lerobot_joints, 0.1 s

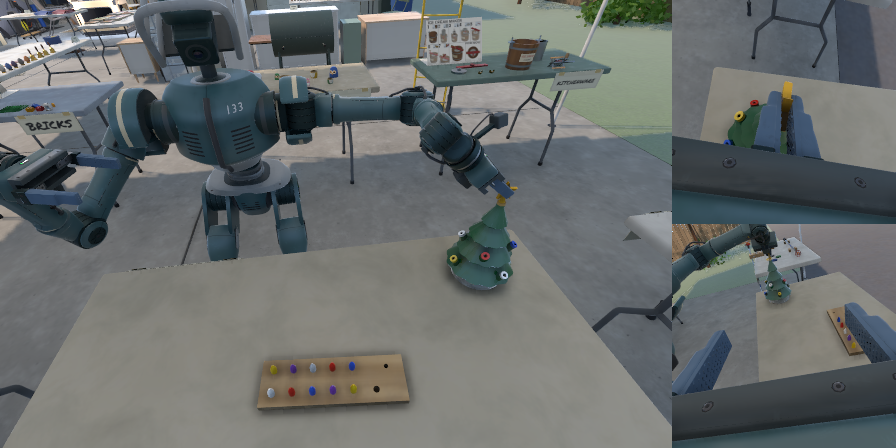R joints 39 29 8 116 -70 88 -25, 400 -155 370, 12 98 -14, 99 -12 3, 110. L joints 94 82 -82 96 -140 104 86, 420 640 265, 8 76 -64, 99 -10 0, 7. Torso joints 314. Base. Camera 922 237 659, -75 6 -66, 11 99 -4
{"right_j1.pos": 39.2, "right_j2.pos": 29.2, "right_j3.pos": 7.7, "right_j4.pos": 116.1, "right_j5.pos": -70.2, "right_j6.pos": 87.9, "right_j7.pos": -25.1, "right_grip.pos": 100, "left_j1.pos": 94.4, "left_j2.pos": 81.9, "left_j3.pos": -82.4, "left_j4.pos": 95.7, "left_j5.pos": -139.6, "left_j6.pos": 103.6, "left_j7.pos": 86.1, "left_grip.pos": 7, "t1.pos": 314.0, "forward.pos": 0.0, "left.pos": 0.0, "turn_left.pos": 0.0}

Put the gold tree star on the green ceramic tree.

{"right_j1.pos": 39.2, "right_j2.pos": 29.2, "right_j3.pos": 7.7, "right_j4.pos": 116.1, "right_j5.pos": -70.2, "right_j6.pos": 87.9, "right_j7.pos": -25.0, "right_grip.pos": 100, "left_j1.pos": 94.4, "left_j2.pos": 81.9, "left_j3.pos": -82.3, "left_j4.pos": 95.7, "left_j5.pos": -139.5, "left_j6.pos": 103.6, "left_j7.pos": 86.1, "left_grip.pos": 0, "t1.pos": 313.9, "forward.pos": 0.0, "left.pos": 0.0, "turn_left.pos": 0.0}
